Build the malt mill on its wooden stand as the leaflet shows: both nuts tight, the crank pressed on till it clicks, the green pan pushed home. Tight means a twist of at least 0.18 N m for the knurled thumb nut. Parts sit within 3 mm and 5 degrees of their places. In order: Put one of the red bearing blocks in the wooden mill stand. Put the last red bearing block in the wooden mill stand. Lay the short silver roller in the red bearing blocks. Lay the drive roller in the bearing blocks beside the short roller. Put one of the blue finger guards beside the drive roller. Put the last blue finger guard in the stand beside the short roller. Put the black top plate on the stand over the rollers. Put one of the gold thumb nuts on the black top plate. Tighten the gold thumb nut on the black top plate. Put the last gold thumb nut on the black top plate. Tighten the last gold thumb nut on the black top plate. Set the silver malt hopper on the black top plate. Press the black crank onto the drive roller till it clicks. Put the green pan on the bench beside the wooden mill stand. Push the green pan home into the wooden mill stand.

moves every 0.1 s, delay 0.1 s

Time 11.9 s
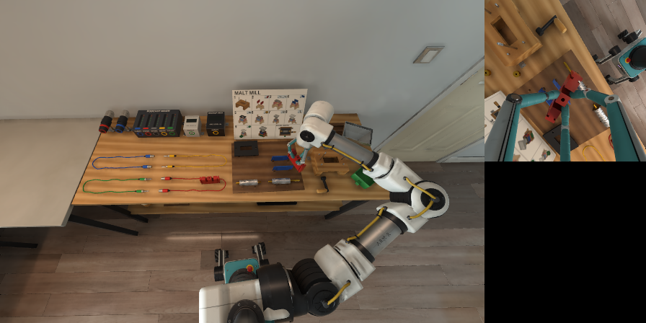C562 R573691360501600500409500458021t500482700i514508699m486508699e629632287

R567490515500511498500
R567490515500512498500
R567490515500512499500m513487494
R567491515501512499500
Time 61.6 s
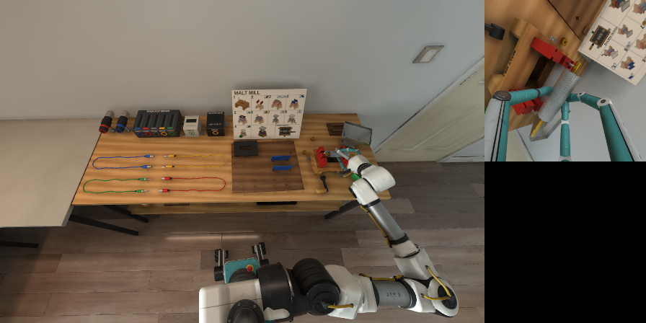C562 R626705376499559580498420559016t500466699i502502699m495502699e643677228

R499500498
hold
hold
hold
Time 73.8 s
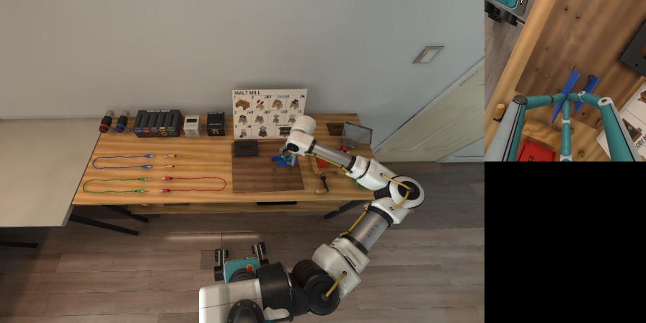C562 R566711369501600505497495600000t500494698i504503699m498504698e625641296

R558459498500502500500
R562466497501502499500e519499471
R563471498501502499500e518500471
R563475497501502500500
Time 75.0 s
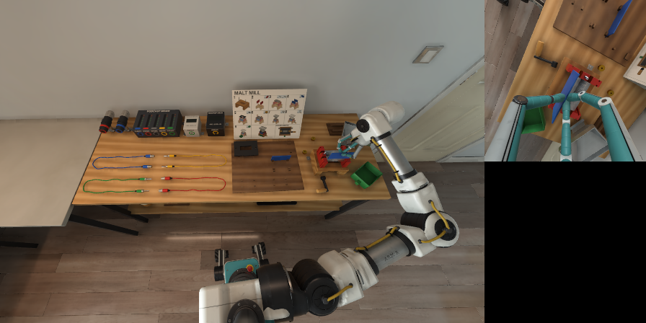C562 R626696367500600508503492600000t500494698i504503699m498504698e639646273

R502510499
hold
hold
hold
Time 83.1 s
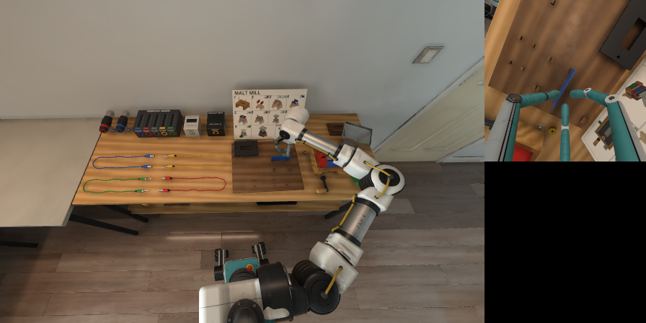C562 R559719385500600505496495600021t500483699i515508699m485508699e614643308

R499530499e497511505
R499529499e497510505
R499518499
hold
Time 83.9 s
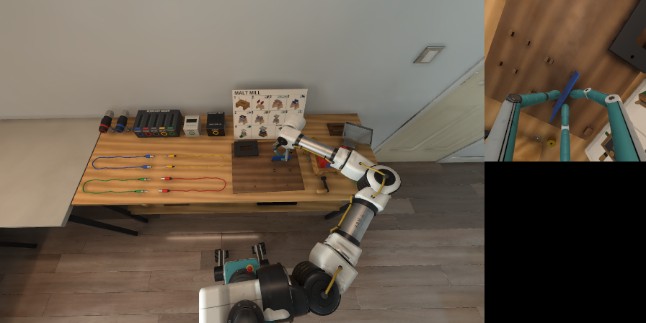C562 R559730384501600504496496600019t500484699i514508699m486508699e614645308

Rt500505500i496498500m504498500
Rt500505500i496498500m504498500
Rt500505500i496498500m504498500
Rt500505500i496497500m504498500
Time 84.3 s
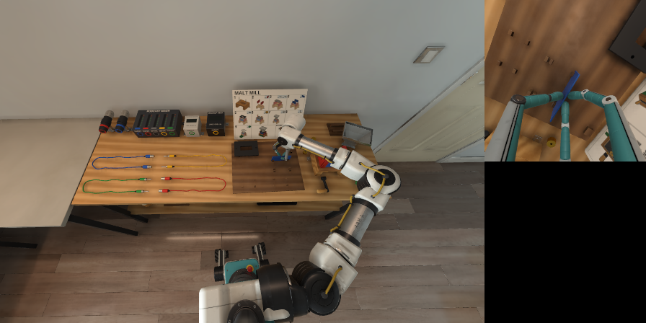C562 R559730384501600504496496600007t500491699i509505700m491505699e614645308

Rt500499500i496497500m504497500
Rt500499500i500499500m504497500
Rm505496500
Rt500511496i489493495m510494495
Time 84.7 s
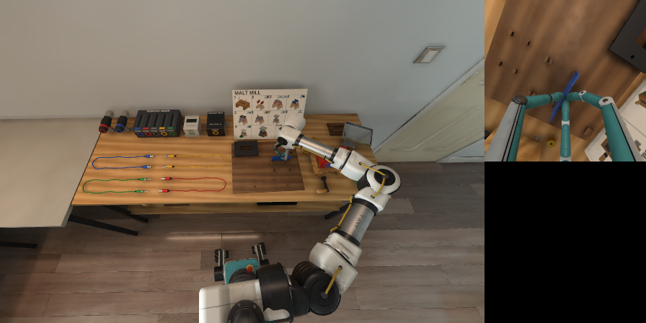C562 R559730384501600504496496600004t500490700i507504700m495504700e614645308

Rt500527488i468482482m529483482
Rt500541478i452473467m545473467
Rt500543477i450471463m548471463
R499497499t500541477
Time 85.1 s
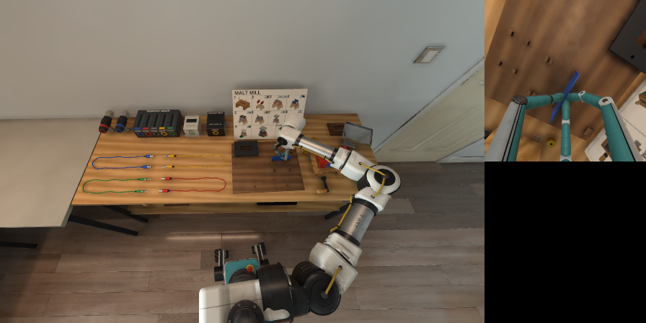C562 R559730384501600504496496600000t500494698i504504698m497504699e614645308

R499491499t500540478
R499484499
R499480499
R499479498
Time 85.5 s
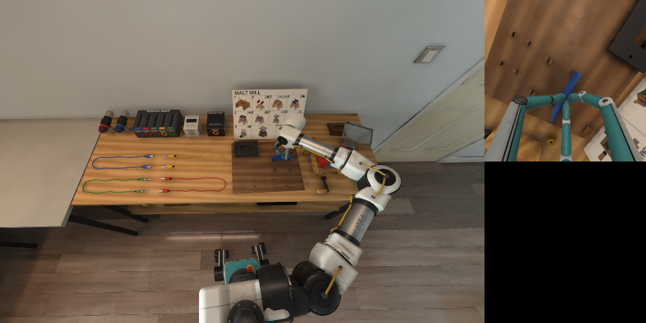C562 R559727384501600505496496600000t500495697i504504698m498504698e614644308

R499485498
hold
R499496499500500499500
hold
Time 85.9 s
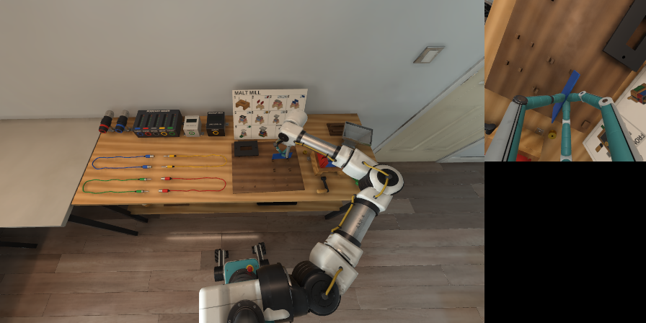C562 R558723384501600504496496600000t500495697i504504698m498504698e614643308

hold
hold
R503484499
R509469500
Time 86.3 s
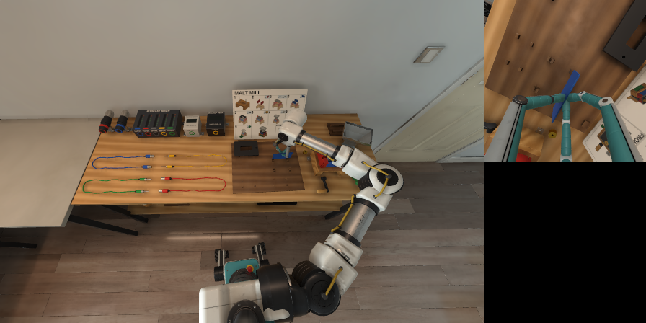C562 R559722384502600504496496600000t500495697i504504698m498504698e614642308

R523455501500501500500e508484489
R537452501
R550454502500502500500
R557460502
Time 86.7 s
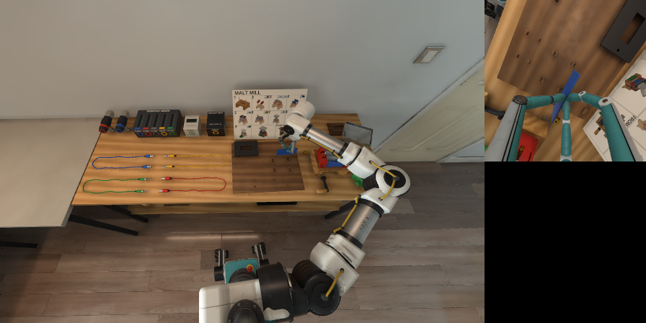C562 R568709385502600504497496600000t500495697i504504698m498504698e617638304

R562466502501502500500
R564470502e516499482
R564475502501501500500e514499482
R564479503501501500500e511499486
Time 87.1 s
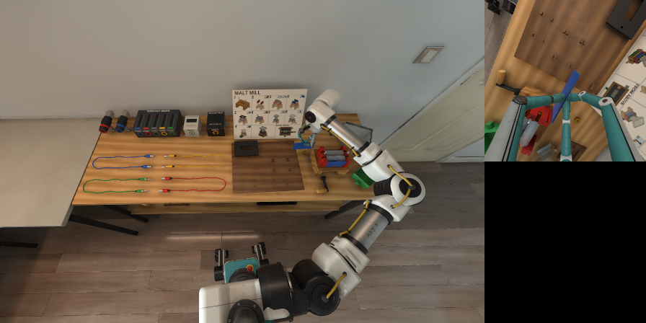C562 R589698387501600505499495600000t500495697i504504698m498504698e623637297

R565483503501502500500e509500489
R567486503501502500500
R568491502501502500500
R564499502501501500500
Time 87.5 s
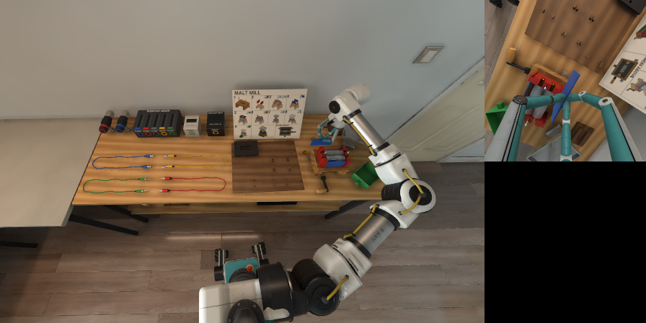C562 R611693388500600506501494600000t500495697i504504698m498504698e626637293

R546512501501501500500
R526521500
R509518499
hold
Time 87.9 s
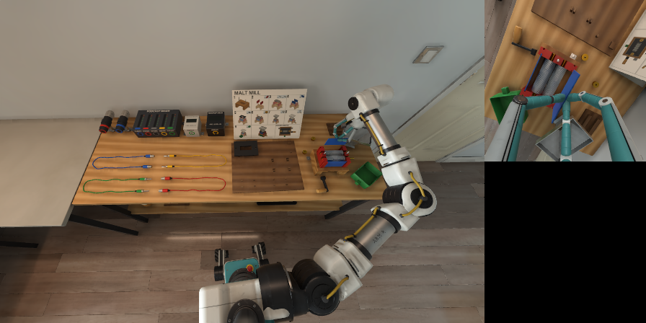C562 R626697389500600507502493600000t500495697i504504698m498504698e627641292

R499501499
hold
hold
R497502498501500497500
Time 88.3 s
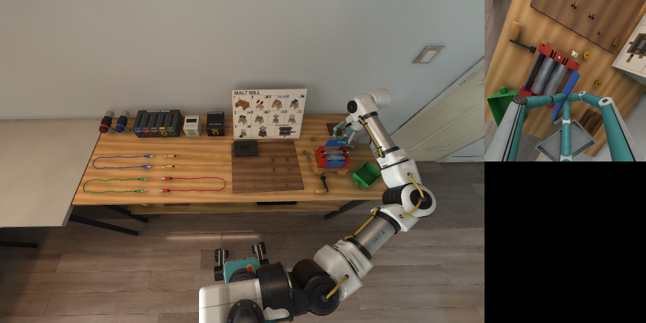C562 R627699389500600507502493600000t500495697i504504698m498504698e628641292

R495504497502500494500
R495506497e502501499
R496505497
R497503498
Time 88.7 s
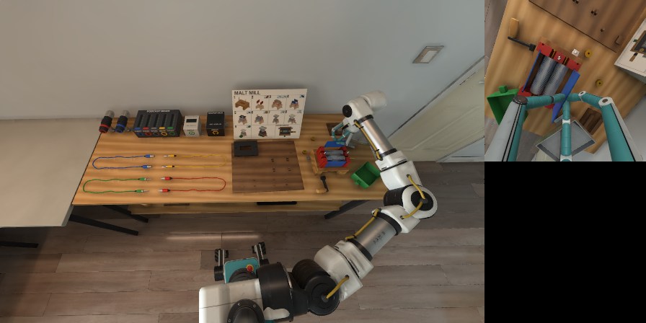C562 R626701389505600508502491600000t500495697i504504698m498504698e629641290

R497501499
R498501499500500501500
R500502499500500503500
R502503499500500504500
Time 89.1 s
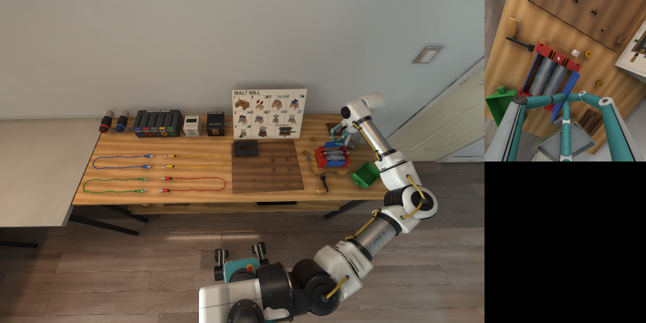C562 R626702389504600508502491600000t500495697i504504698m498504698e629642290

R503504498500501504500
R501502498500500503500
hold
hold
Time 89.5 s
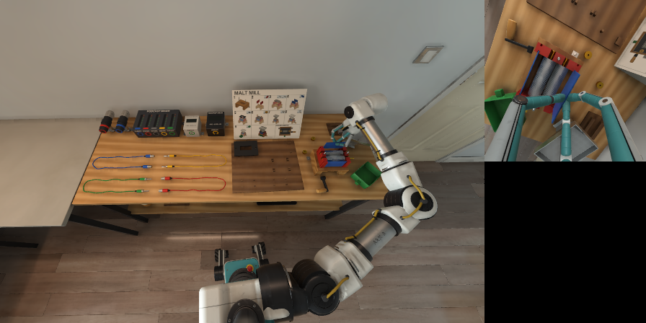C562 R626704389500600508502492600000t500495697i504504698m498504698e629642290

hold
R499508499
R499518499
R499524499
R500523499
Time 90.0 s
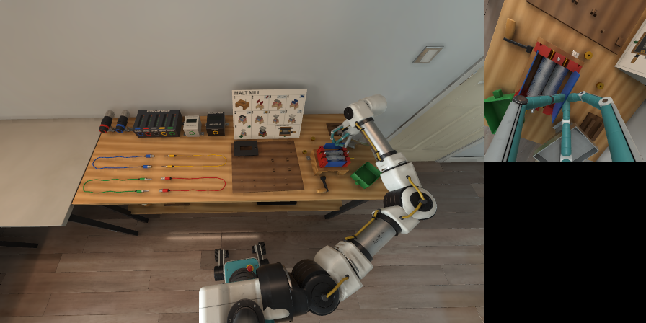C562 R626708389500600508502492600000t500495697i504504698m498504698e629644290

R499519498
R499514498
R499511498
R499508499
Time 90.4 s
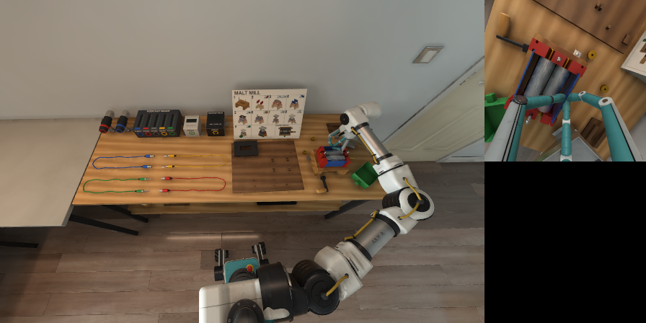C562 R626715389500600508502492600000t500495697i504504698m498504698e630646289

R499505498
hold
hold
Rt500530485i461476475m537476475
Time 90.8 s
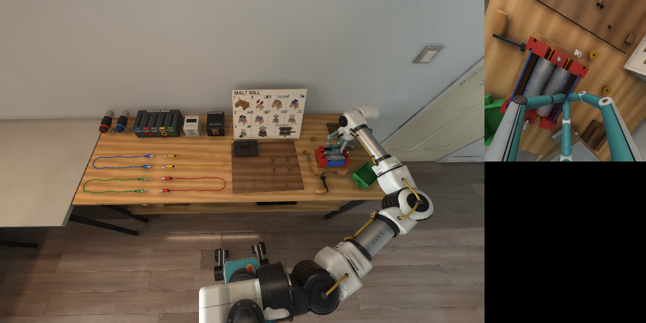C562 R626716389500600509502491600000t500495697i504504698m498504698e630647289

R499500499t500511496i486491494m514491494
Rt500499500i500500501m499500500
Rt500499500i501501500m499501500
Rt500499500i501500500m499500500
Rt500498500i501500499m499500499
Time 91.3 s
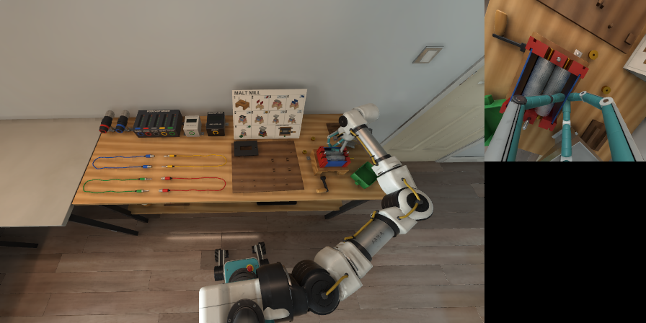C562 R626716389500600509502491600003t500493697i506506700m495506699e630647290

Rt500497500i502500499m498500499
Rt500496500
hold
Rt500496501
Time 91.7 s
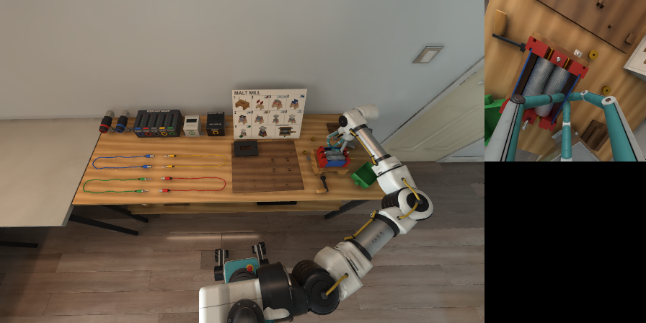C562 R626717389500600509502491600005t500492696i508506699m494507698e630647290

R499497498t500493502i503501500m496501500
R499488498t500490503i504501501m495501501
R497476500499498500500t500486504i505502501m493502501e494490507
R486466507499491499500t500480503i509504501m491504501
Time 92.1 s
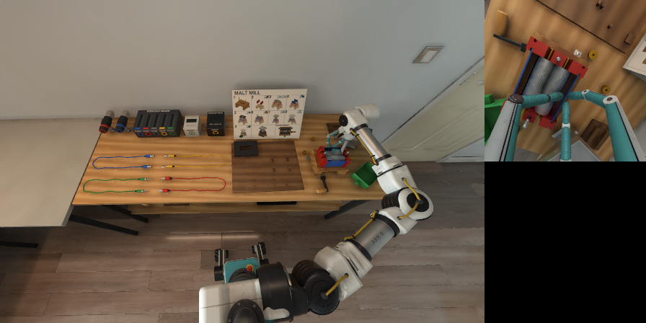C562 R626714389500600508502492600017t500483699i512507699m489508699e630646290

R471462515499484499500t500491501i504502500m495502500
R453466518499478498500t500495499i507504500m493503500
R440474517498476498500t500501499m495502500
R432482514498474498500t500495499i509505500m491505500e472488529
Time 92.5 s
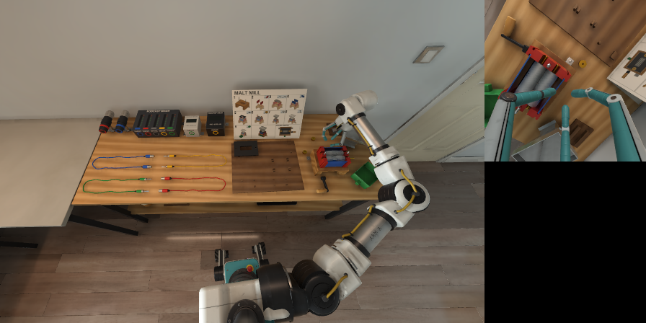C562 R613702394500600507480494598036t500473699i519511700m481511699e623640297

R428488512498474498500t500498500i504502500m496502500e471488527
R426493510498473498500t500493500i507504500m493504500
R425497508498473499500t500497500i504502500m497502500
R425501507498473499500t500491500i508504500m492504500
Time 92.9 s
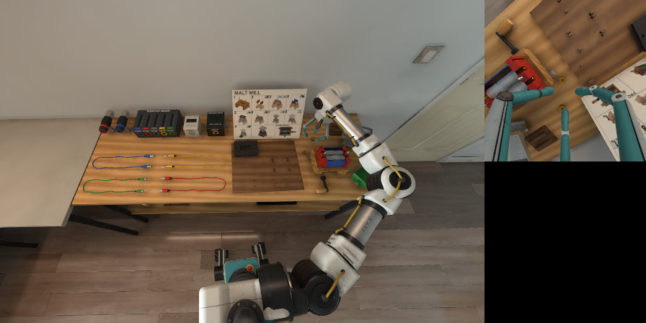C562 R589700399501600504450497586051t500466699i527516700m473516699e613637307

R426503507498473500500t500497500i503502500m497502500e466498526
R426506505498473500500t500493500i506504500m493504500
R426506505499473500500t500497500i503502500m497502500
R426509504499473500500t500492500i508504500m492504500
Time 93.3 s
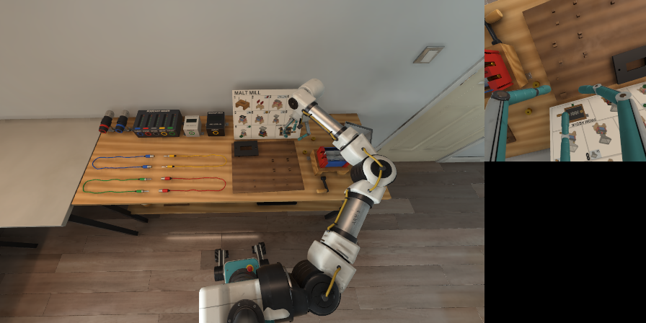C562 R564702401501600502425499566065t500460699i533519700m467519699e602636315

R426511504499473500500t500497500i503502500m497502500e457505525
R427515503499474500500t500492500i507504500m493504500e456506523
R427517503500474500500t500497500i503502500m497502500e454507522
R429521502500473500500t500492500i507504500m493504500e454511520
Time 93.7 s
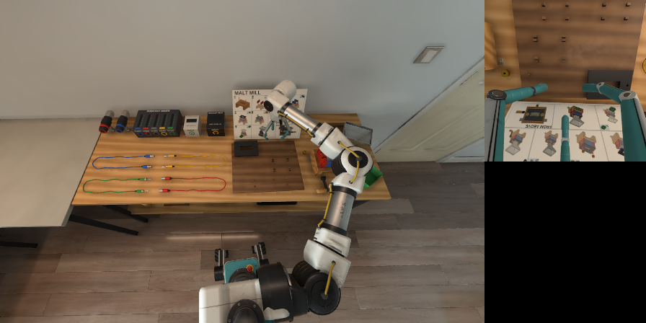C562 R539707403501600500408500539080t500452699i539523700m461523699e587637323

R431524502500473500500t500489500i510506500m490506500e453514518
R436531501500473500500t500484500i514508500m486508500e455519516
R443537501500475500500t500483500i515509500m485509500e458522513
R460539500500480500500t500483500i515509500m485509500
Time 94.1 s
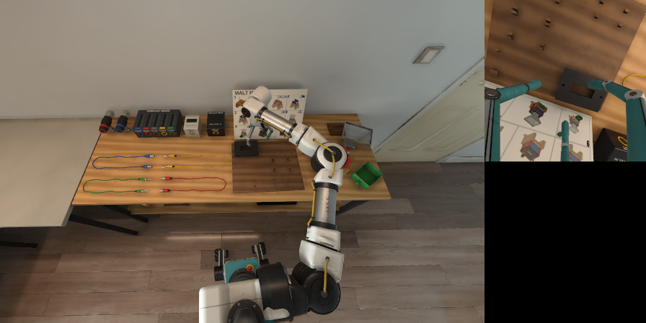C562 R517717404501600500400501508112t500436699i553531700m447531700e572642329

R477536499501486500500t500483500i515509500m485509500
R491525498t500487500i513507500m488507500
Rt500494500
hold
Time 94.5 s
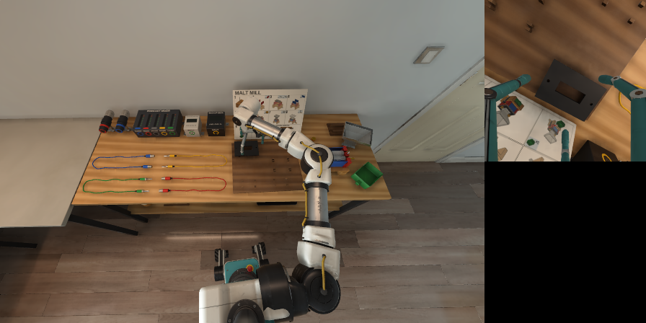C562 R512727404501600501400501496149t500418700i570540700m431540700e568648330

hold
R499499499
hold
R499505498
R498517497499500501500
R499527497
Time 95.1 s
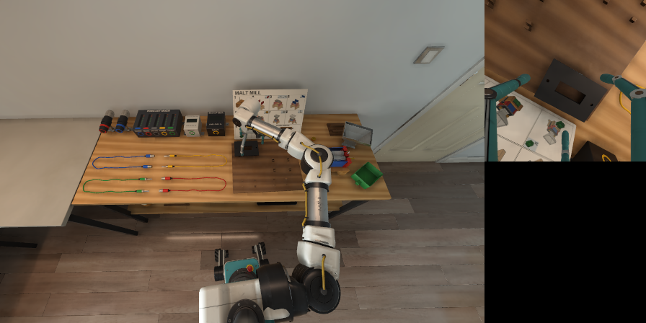C562 R512729404501600501400501496149t500419700i570541700m430540700e569649331

R499531498
R499524499
R499514498
hold
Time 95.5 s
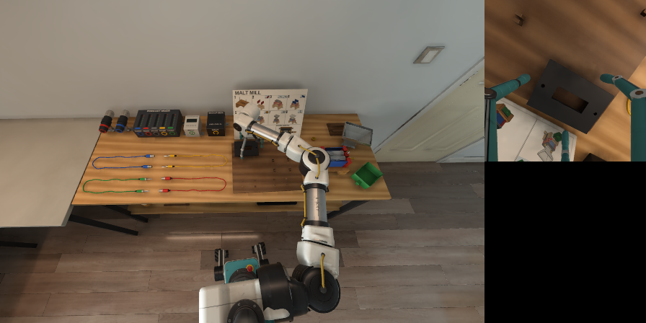C562 R511738403500600500400500496149t500419700i570541700m430540700e568654331

hold
Rt500505500i497498500m503498500
hold
Rt500505500m503498500
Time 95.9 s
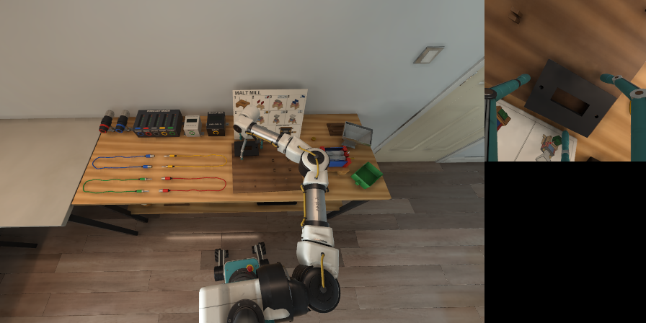C562 R511739403500600500400500496145t500421700i569540700m432540700e568654331

Rt500505500i497498500m504498500
Rt500505500i497498500
Rt500505500i497498500m504498500
Rt500505500i497498500m504498500
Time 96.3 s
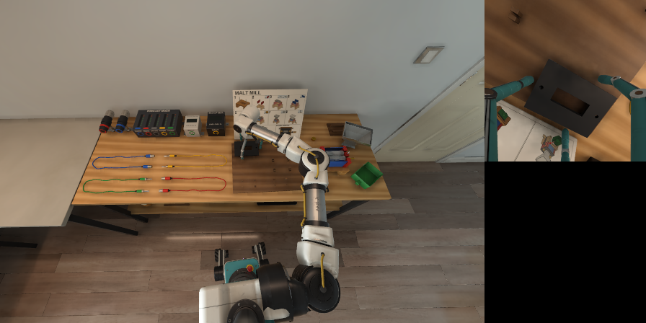C562 R511739403500600500400500496135t500428699i565538700m436537700e568654331

Rt500505500i497498500m504498500
Rt500505500i496498500m504498500
Rt500505500i496498500m504497500
Rt500501500i496498500m504497500
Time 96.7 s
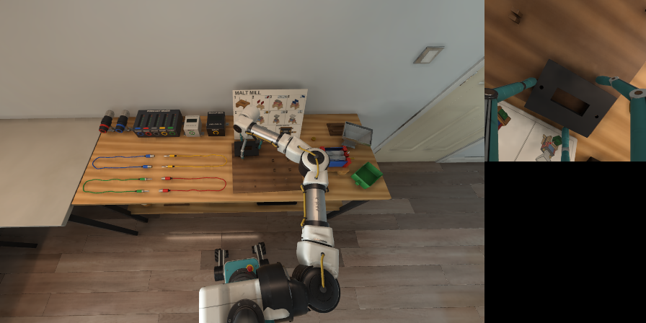C562 R511739403500600500400500496125t500433699i562535700m440535700e568654331

Rt500499500i496498500m504497500
Ri496498500m504498500
Ri496498500m504498500
Rt500504500m504498500
Rt500511500i488493500m513493500
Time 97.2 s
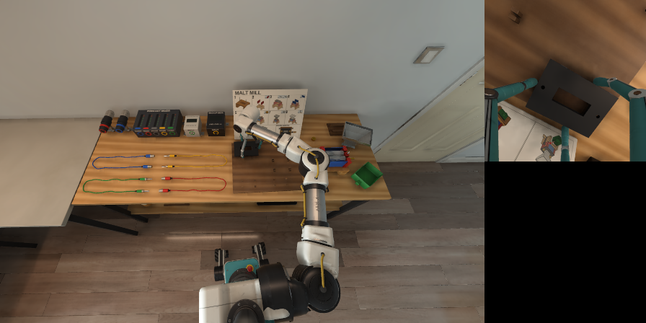C562 R511739403500600500400500496119t500434699i558533700m444532699e568654331

Rt500518500i479489500m521488500
Rt500518500i476487500m524487500
R499493499t500516500m524487499
R499484499e497491500
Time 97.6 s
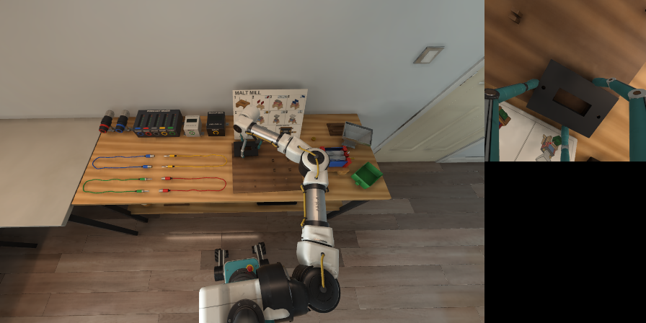C562 R511739403500600500400500496114t500438699i557532700m445531700e568654331

R499480499
hold
R499492498
hold
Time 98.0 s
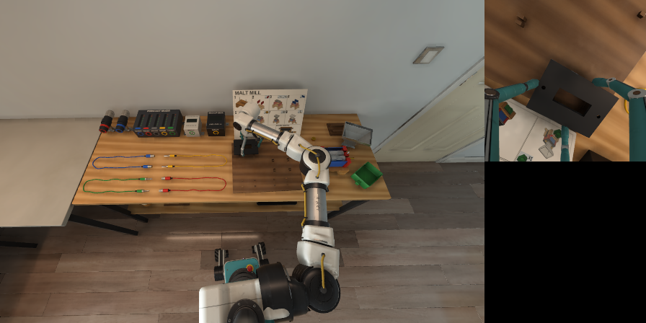C562 R511735404500600500400500496114t500438699i557532700m445531700e568651331

hold
R503484498
R510472497i476489500m524488499
R524462494
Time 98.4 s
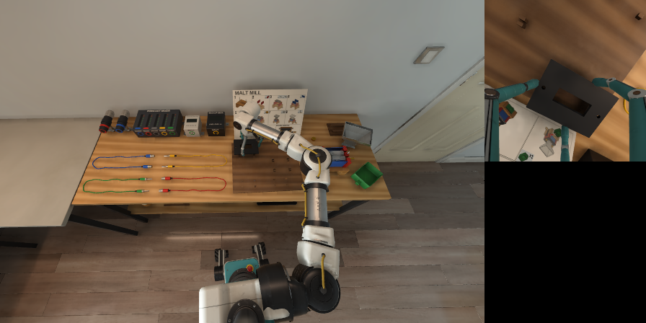C562 R512731403500600500400500496114t500438699i557532700m445531700e570650330

R539460490
R550462488e543481486
R556466487
R559471486
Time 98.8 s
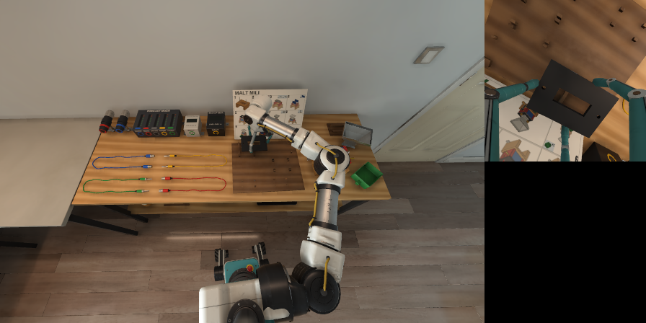C562 R528718400500600500400500496114t500438699i557533700m445531700e584643326

R561474485m525489499
R562476485499501500500e543493478
R562478485e541494476
R562480485e539496475
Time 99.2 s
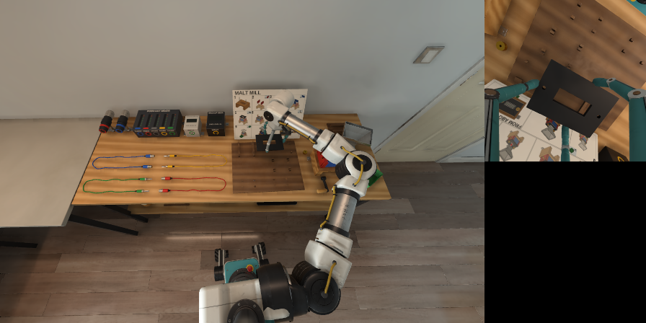C562 R549710395499600500400499497114t500439699i557533700m446532700e600640318

R562481485e537497474
R563482486i475489499
R563483486
R564484485500501500500
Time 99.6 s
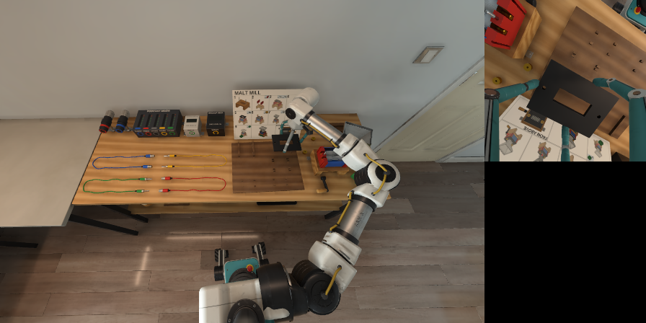C562 R570705391499600500400499497114t500439699i557533700m445532700e612640309

R563485485
R562486485e525501476
R560488486e522500476
R561489486
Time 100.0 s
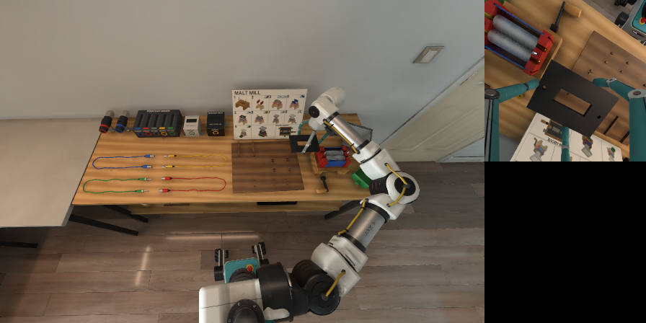C562 R592701386499600500400499498114t500439699i557533700m445532700e622640299

R562489485
R564490485i474490499m525490499
R564492485500501499500
R562496486
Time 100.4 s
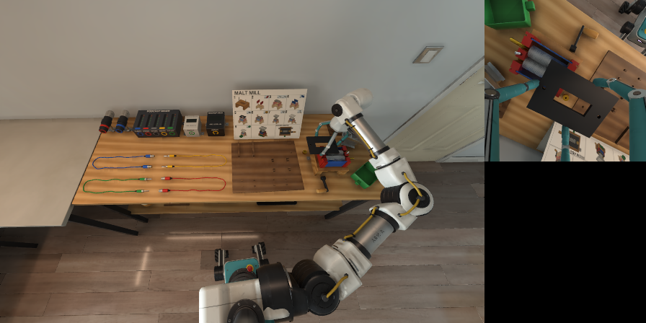C562 R614698382499600500400499498114t500439699i557533700m445532700e628642291

R557502486
R541512489e508506491
R523520493e505506494
R508516497
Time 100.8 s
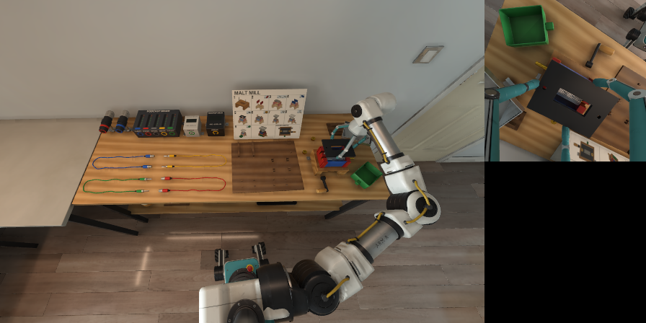C562 R630702378499600500400499498114t500439699i556534700m445532700e631644286

R501508498
R499501498500500500500
hold
hold
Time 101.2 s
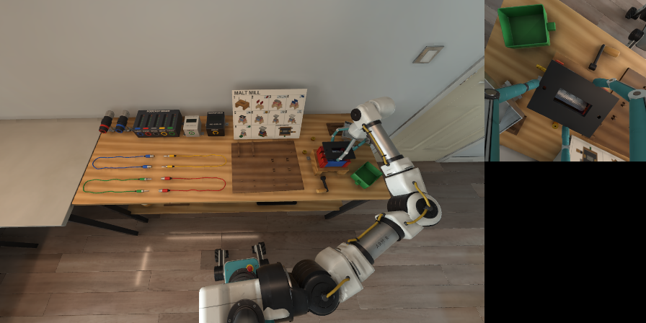C562 R630704378499600500400499498114t500439699i556534700m445532700e632644286

R498498499
hold
Ri474490499m526491499
R498498499
hold
Rt500513500i475491500m525490499
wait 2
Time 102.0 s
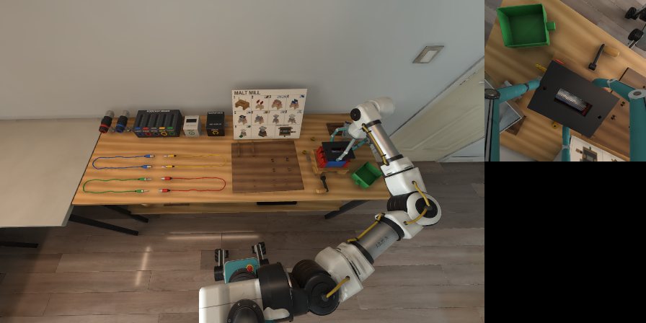C562 R630704378499600499400499498114t500440699i557534700m446533700e632644286

R499499498500501500500i473490499m526490499
R500501497
R500502497
R500503498
R499502498
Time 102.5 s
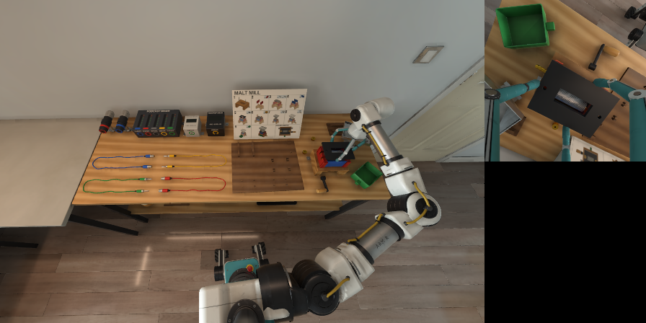C562 R630705378499600499400499499114t500440699i557535700m446534700e632645286

R499503499
R499503498
R499504499
R499503499
